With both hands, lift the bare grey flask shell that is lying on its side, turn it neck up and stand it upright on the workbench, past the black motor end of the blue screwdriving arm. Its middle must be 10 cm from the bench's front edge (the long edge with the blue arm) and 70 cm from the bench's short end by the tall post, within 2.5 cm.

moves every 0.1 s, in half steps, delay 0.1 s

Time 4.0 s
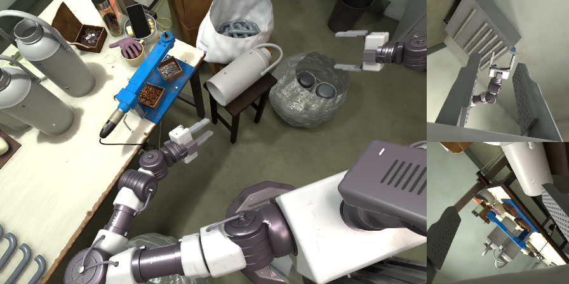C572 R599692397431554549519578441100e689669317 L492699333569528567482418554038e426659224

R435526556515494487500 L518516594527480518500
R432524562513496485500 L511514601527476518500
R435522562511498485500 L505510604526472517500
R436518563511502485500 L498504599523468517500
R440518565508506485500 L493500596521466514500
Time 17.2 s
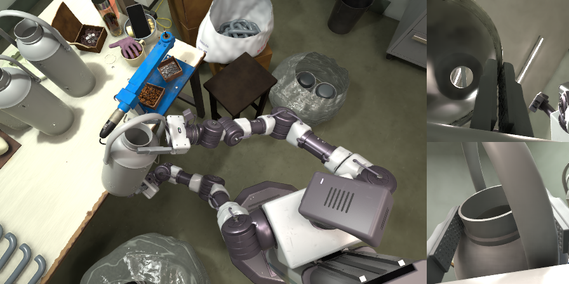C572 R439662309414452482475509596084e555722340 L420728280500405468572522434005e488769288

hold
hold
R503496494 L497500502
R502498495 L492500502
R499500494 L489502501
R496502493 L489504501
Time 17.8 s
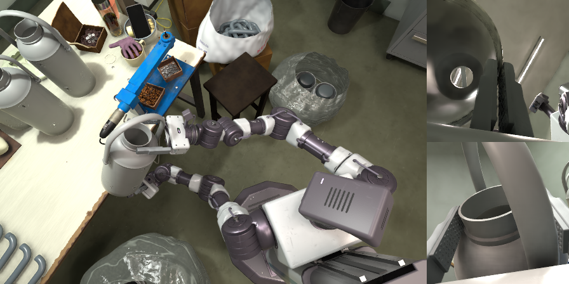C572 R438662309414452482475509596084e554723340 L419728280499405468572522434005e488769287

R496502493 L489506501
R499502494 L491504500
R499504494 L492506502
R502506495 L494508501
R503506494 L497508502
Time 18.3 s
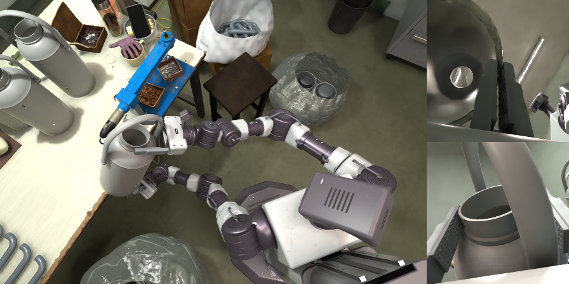C572 R436664309414452482475509596084e553723339 L417730280499405468572522434005e485768288

R506506494 L498508501
R505506493 L498508501
R502496499500500500500 L502496499499502498500
hold
hold
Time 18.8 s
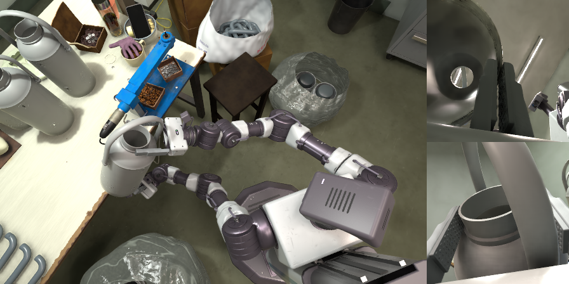C572 R437665309414452483476509597084e554724339 L417731280500405467572523434005e485767289

hold
hold
L502498499497504499500
R503498498501498502518
R503500498 L502500499
R503502498 L501502502
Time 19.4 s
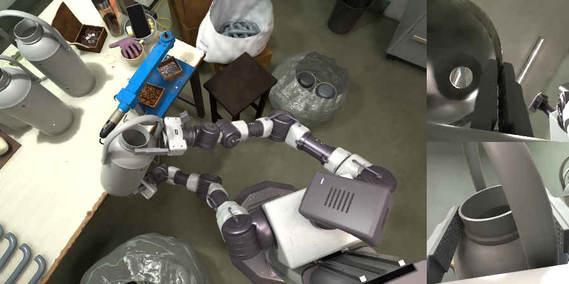C572 R436665309414452484476510597087e553724339 L417731280499405468572522434005e486768288

R502502499
R502502499
R503502498502500499500 L497500499500500496500
R509506495503500494500 L492500498501500493500
R517510490505500488500 L483498494502500487500
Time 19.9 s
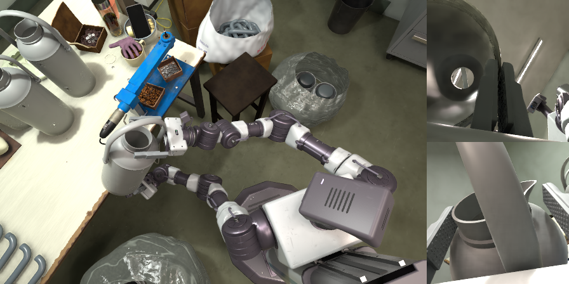C572 R436666309414452483476509597102e554724339 L417731280499405467570522433004e486768288

R525516488509500483500 L476498490504498482500
R537518488511502478500 L468500488507500476500
R547516490511502478500 L464502488509500475500
R555516497506500485500 L460504486508500473500
R557516503 L459506484508502473500
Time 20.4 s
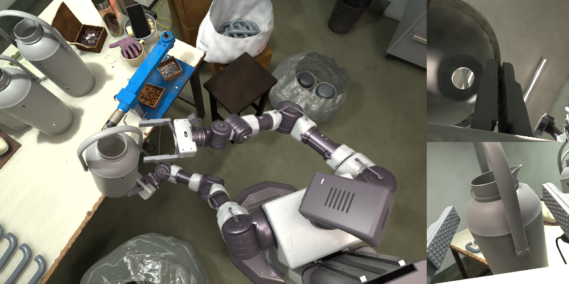C572 R444670307408467481478506597102e561720346 L410732278483410461573515433004e487769288

R555516508 L460508486508502473500
R555516508 L461508487509502475500
R553514509 L468506488506502478500
R548514508 L474506490506498485510
R542510506 L483502494504498491508
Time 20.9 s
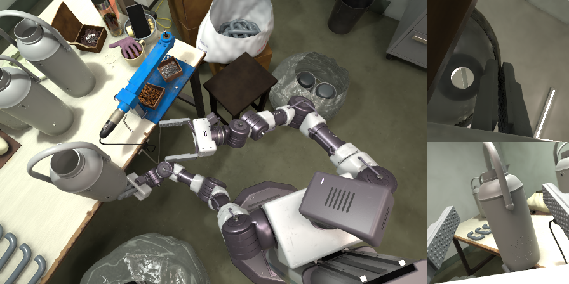C572 R457674309407469480478506597102e573724352 L400734274461421453574504433004e489771285

R535508506 L488500495502498495500
R530506504
R522504502 L502498499500500500500
R516504500 L507506505
R512502500 L513516511
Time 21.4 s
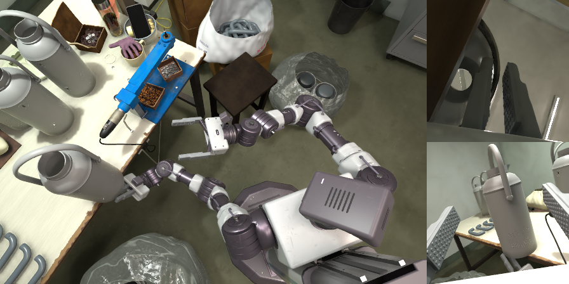C572 R465677310407469480478506597102e580727355 L397735274458424451575501434014e488771285

R507500501 L520528519
L526534522497500499500
L533530518488502495500
L540520505477502492500
L542508493469502490500
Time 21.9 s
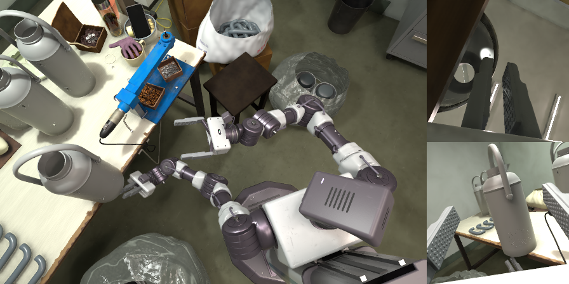C572 R466677311407469480477506597102e582728355 L402742278456423453575498434014e492770288

L541500486465502487500
L538496486464504486500
L534492488465504487500
L526486490465504487500
L521482493465502487500
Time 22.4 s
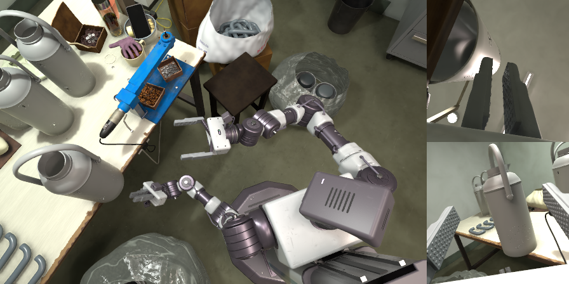C572 R466677310407469480477506597102e581728355 L411743275446419478571470436014e503784257

L515478494465502487500
L509474495465504487500
L503470496465504487500
L499466498463504487500
L494462501464504488500
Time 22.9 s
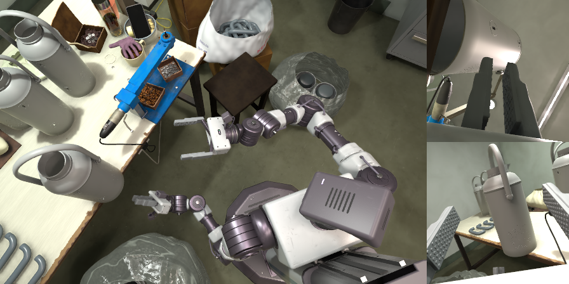C572 R466677310407469480477506597102e581728355 L414737274436423504564444448014e502783225

L492460502465504487500
L489460501465504487500e460456412
L486462503467504486500
L478466510471502489500
L470474517477502492500
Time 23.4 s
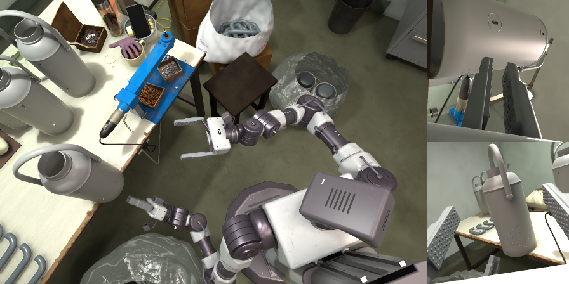C572 R466677310407469480477506597102e582728355 L411728275428437529554423467014e494773201

L470486517
L475492512495500498500
hold
L498496501
L502498499
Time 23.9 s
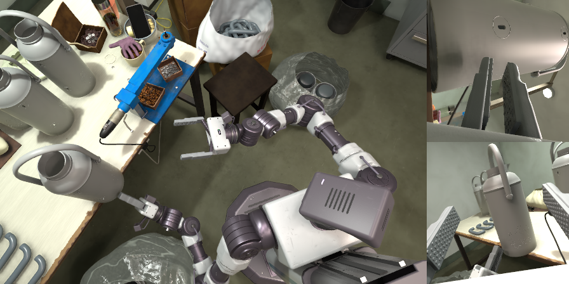C572 R466677311407469480477506597102e582728355 L404725278426443536551418475014e486770198

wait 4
R504498500
hold
hold
hold
L503498505501496502500
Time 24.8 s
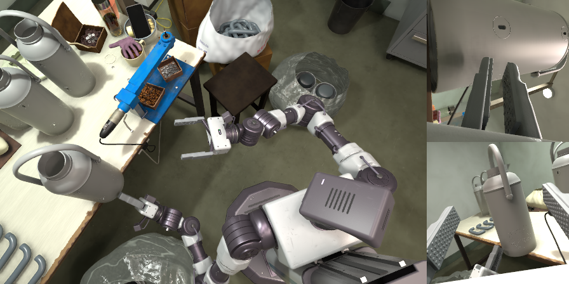C572 R467677311407469480477506597102e582728355 L404725278426443536551418475014e486770198

L501498511501492502500
L494498515500492500500
L487496514500494500500
L477498515500496500500
L465498520
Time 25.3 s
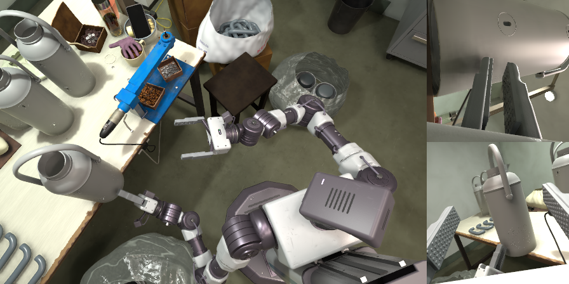C572 R467677311407469480477506597102e582728355 L403725281425443532553418477014e486773204

L455498523
L452496525
L455498523
L462498519
L474498515
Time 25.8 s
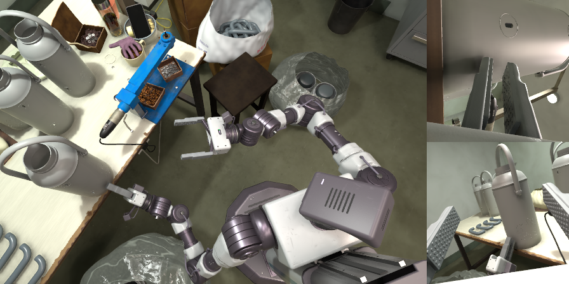C572 R467677311407469480477506597102e582728355 L391725287424442531553418478014e478773212

L483498510
L491498505
hold
hold
hold
L513498495
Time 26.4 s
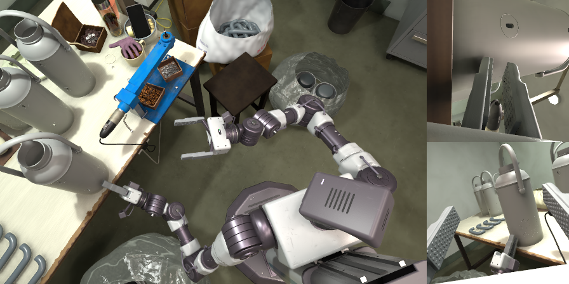C572 R467677311407469480477506597102e582728355 L388725289424443531553418478014e475773215

L525498488500500500510
L545498477
L559496470501500502523
L567496465
L567496465501500502520
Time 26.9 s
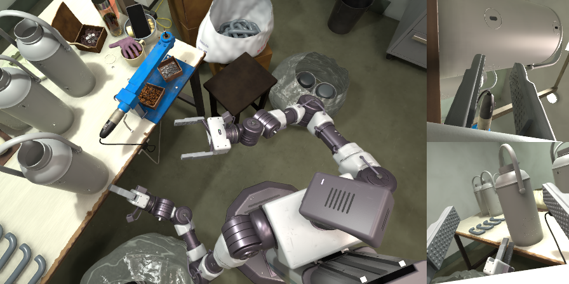C572 R467677311407469480477506597102e582728355 L397725284424443531553418478034e480773210

L553498472
L535498480e521496479
L517498490
hold
hold
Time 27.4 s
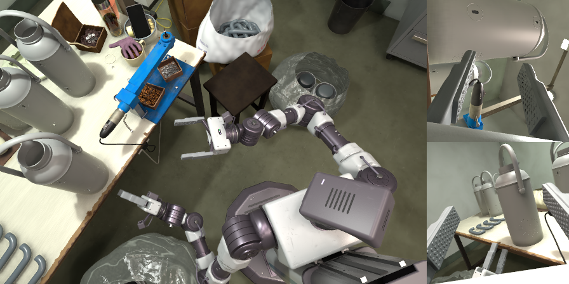C572 R467677311407469480477506597102e582728355 L407725279425442531553418478050e488773202

hold
hold
hold
hold
hold
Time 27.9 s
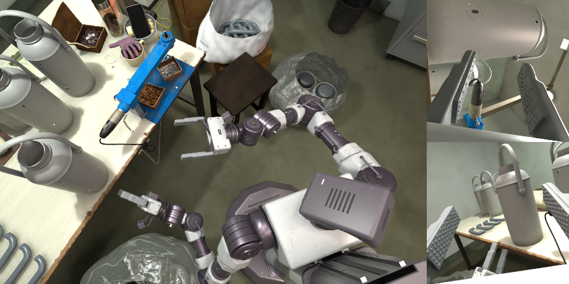C572 R467677311407469480477506597102e582728355 L407725279425442531553418478050e488773203

hold
hold
hold
hold
hold
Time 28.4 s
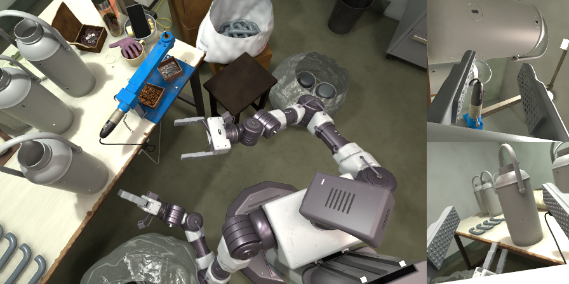C572 R467677311407469480477506597102e582728355 L407725279425442531553418478050e488773203

done
